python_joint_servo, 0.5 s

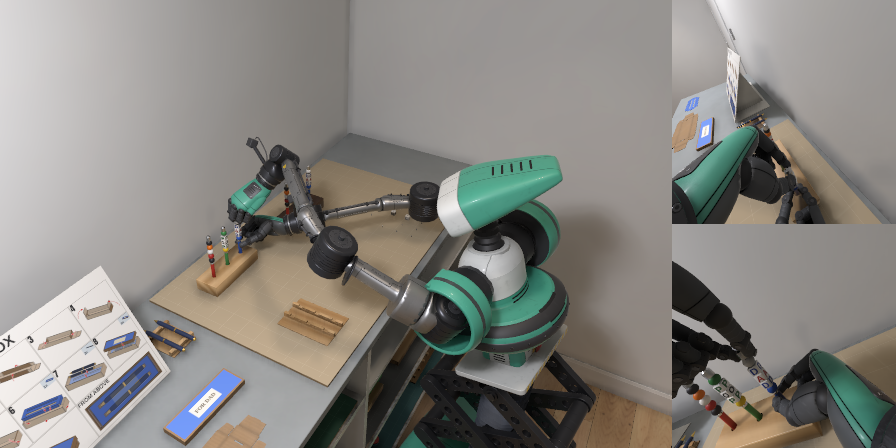R joints 108 -7 -93 50 45 -22 126, 723 264 77, 17 91 -36, 98 -18 1, 0, tips 16 36 124, 17 56 125, 7 45 63, -10 43 56, -22 42 51. L joints 135 25 -103 58 68 -101 120, 721 271 170, 40 -1 -92, -3 -100 0, 2, tips 15 -33 125, 16 -57 127, 6 -43 74, -10 -40 66, -22 -39 59. Torso joints 122. Base. Camera -314 1120 1092, 51 -63 -58, -78 -63 1
right.servo_j([1.882, -0.114, -1.628, 0.880, 0.791, -0.378, 2.204])
right.gripper.move(0.000)
right.move_thumb(0.016, 0.036, 0.124)
right.move_index(0.017, 0.056, 0.125)
right.move_middle(0.007, 0.045, 0.063)
right.move_ring(-0.010, 0.043, 0.056)
right.move_little(-0.022, 0.042, 0.051)
left.servo_j([2.349, 0.431, -1.805, 1.010, 1.186, -1.759, 2.086])
left.gripper.move(0.002)
left.move_thumb(0.015, -0.033, 0.125)
left.move_index(0.016, -0.057, 0.127)
left.move_middle(0.006, -0.043, 0.074)
left.move_ring(-0.010, -0.040, 0.066)
left.move_little(-0.022, -0.039, 0.059)
torso.move(0.122)
base.move(0.000, 0.000, 0.000)

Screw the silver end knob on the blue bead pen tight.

right.servo_j([1.879, -0.114, -1.629, 0.876, 0.792, -0.375, 2.202])
right.move_thumb(0.019, 0.053, 0.118)
right.move_index(0.019, 0.040, 0.119)
right.move_little(-0.021, 0.042, 0.051)
left.servo_j([2.348, 0.737, -1.719, 1.281, 1.286, -1.377, 1.530])
left.gripper.move(0.000)
left.move_thumb(0.016, -0.045, 0.120)
left.move_index(0.018, -0.046, 0.122)
left.move_middle(0.006, -0.044, 0.069)
left.move_ring(-0.010, -0.040, 0.061)
left.move_little(-0.021, -0.039, 0.056)
